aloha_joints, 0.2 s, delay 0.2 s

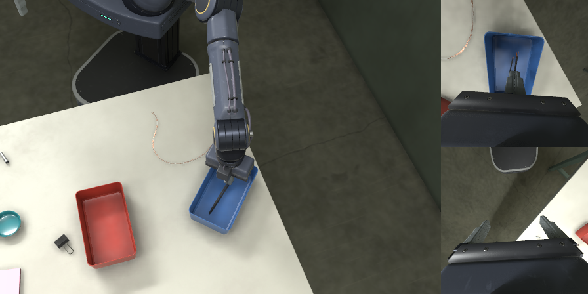R joints -43 28 -12 84 -11 79 35, 431 -25 283, 0 0 -100, 0 100 0, 110. L joints 53 49 18 44 -34 72 -30, 457 677 87, 1 10 -99, -11 99 10, 0. Torso joints 498. Camera 924 818 1221, -42 -16 -89, -52 85 9
[0.920, 0.856, 0.321, 0.771, -0.594, 1.252, -0.531, 0.00, -0.750, 0.494, -0.216, 1.469, -0.199, 1.379, 0.607, 1.00, 0.498]

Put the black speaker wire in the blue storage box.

[0.924, 0.959, 0.284, 0.738, -0.621, 1.163, -0.528, 0.12, -0.751, 0.493, -0.217, 1.469, -0.199, 1.379, 0.607, 1.00, 0.498]
